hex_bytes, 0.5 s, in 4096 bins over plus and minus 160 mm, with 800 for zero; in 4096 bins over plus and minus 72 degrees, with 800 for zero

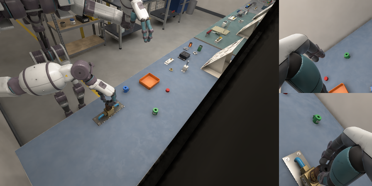R -132 675 510, -2 100 -1, 97 2 -25, 18, tips 23 39 153, 34 77 154, 9 78 155. L 30 379 797, 0 100 0, -68 0 74, 119, tips 21 14 152, 30 -130 154, 6 -130 154. Camera 804, 7 75 66, 100 -9 0

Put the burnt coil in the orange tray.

7F18137FD7EC7FD3B3FA28008008008008008008008008008007FF800800800800000800800800800800800800800800
